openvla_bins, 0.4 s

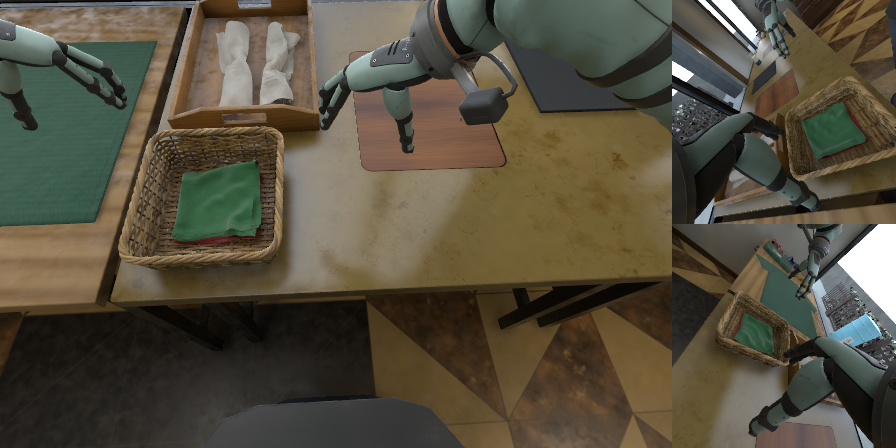R 35 -106 380, -2 48 88, -92 -35 17, 81, tips 12 -11 103, 18 89 104, 3 90 105. L -310 -135 392, -2 48 87, -90 37 -22, 81, tips 13 10 103, 18 -87 105, 3 -90 105. Base. Head -3 46. Camera 485, 1 -48 -87

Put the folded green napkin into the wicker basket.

180 116 123 127 139 147 255 128 128 128 128 128 128 128 128 128 117 128 115 128 119 111 255 128 128 128 128 128 128 128 128 128 128 128 128 128 128
